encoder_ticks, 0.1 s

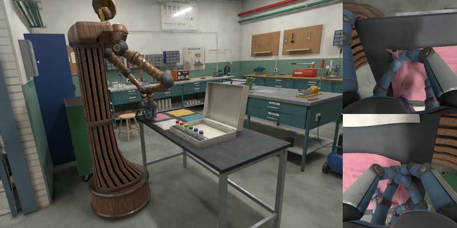R joints 38 55 -125 114 43 -79 -39, 396 -32 34, 0 0 -100, -66 75 0, 5, tips 0 -10 178, 13 3 178, -1 15 173, -6 3 179. L joints 49 63 -134 117 42 -70 -50, 398 134 15, 1 0 -100, 75 66 1, 0, tips 0 13 175, 119 0 176, 0 -6 170, -117 0 176. Torso joints 524. Base. Camera -396 -1877 590, 47 85 -26, 87 -49 -5
2482,2672,631,3347,2539,1145,1604,5,0,-10,178,13,3,178,-1,15,173,-6,3,179,2601,2761,519,3377,2527,1253,1477,0,0,13,175,119,0,176,0,-6,170,-117,0,176,524,0,0,2048

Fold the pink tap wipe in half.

2482,2672,631,3347,2540,1145,1603,0,0,10,165,-14,0,159,0,-2,162,24,0,156,2599,2759,518,3372,2528,1256,1475,0,0,-3,167,117,0,176,0,10,162,-116,0,177,524,0,0,2048
